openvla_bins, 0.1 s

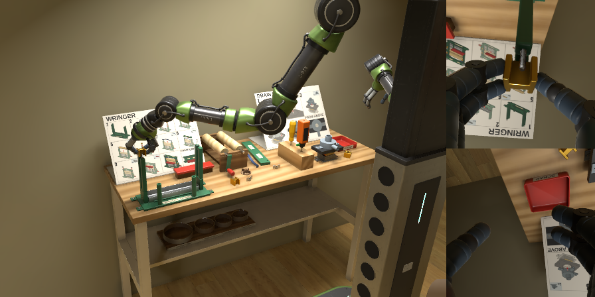R 717 -215 1907, -1 70 71, -95 21 -22, 60, tips 0 -39 145, 12 38 146, -12 38 146. L -305 6 1505, -25 57 78, -89 18 -42, 24, tips 0 20 145, 12 -21 146, -12 -21 146. Base. Camera 840, 1 -92 -40

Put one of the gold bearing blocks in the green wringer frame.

128 128 128 128 128 128 122 128 128 128 128 128 128 128 128 128 128 129 129 128 129 129 19 128 128 128 128 128 128 128 128 128 128 128 128
